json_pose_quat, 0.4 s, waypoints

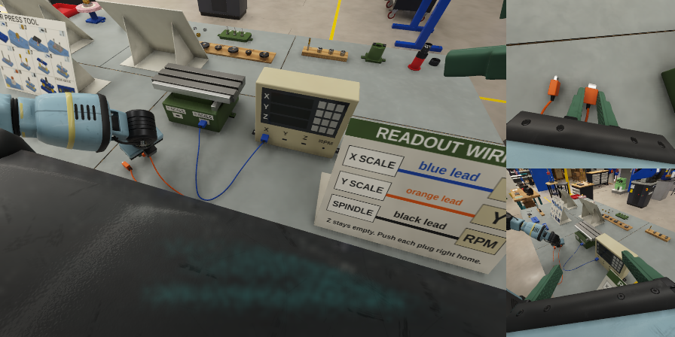R 354 -125 492, 52 74 -44, 85 -50 16, 110. L 418 516 36, 22 52 -83, 92 -39 0, 23. Base. Head 17 54. Camera 77 23 575, 57 18 -80, 30 -95 0
{"right": {"position": [0.354, -0.125, 0.492], "rotation": [0.202, -0.715, -0.456, -0.489], "gripper": 0.110}, "left": {"position": [0.418, 0.516, 0.036], "rotation": [0.163, -0.796, -0.529, -0.245], "gripper": 0.023}, "base": [0.000, 0.000, 0.000], "head": [0.305, 0.934]}

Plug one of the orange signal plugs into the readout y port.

{"left": {"position": [0.458, 0.403, 0.096], "rotation": [0.113, -0.886, -0.355, -0.274], "gripper": 0.000}}
